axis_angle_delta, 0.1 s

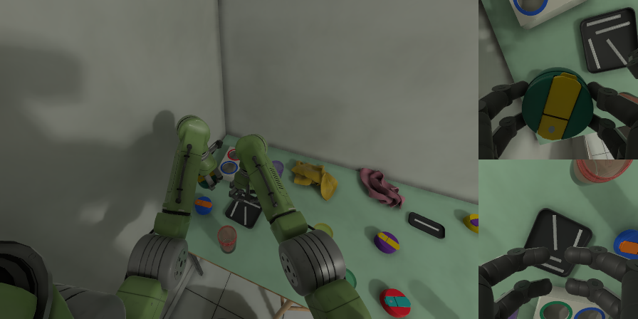R 532 49 157, 0 4 -100, -11 99 4, 13, tips 18 -15 131, 18 14 130, -18 15 131, -18 -15 131. L 558 197 218, 17 1 -98, -57 -81 -11, 60, tips 19 37 146, 18 -39 146, -18 -37 146, -18 36 146. Base. Camera 113 15 809, 68 10 -73, 14 -99 0

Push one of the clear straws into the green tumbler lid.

right position: 0.0 -0.2 0.0; rotation: 0.99 -0.12 -0.03 0.2; gripper: 1.3; index: 0.0 0.0 0.0; middle: 0.0 0.0 -0.1; ring: 0.0 0.0 -0.1
left position: 0.0 -0.2 0.1; rotation: 0.99 -0.13 -0.05 0.2; gripper: 4.5; thumb: -0.1 -3.7 -1.3; index: 0.3 5.4 -2.4; middle: 0.3 5.2 -2.3; ring: 0.3 -5.0 -2.2
base: 0.0 0.0 0.0
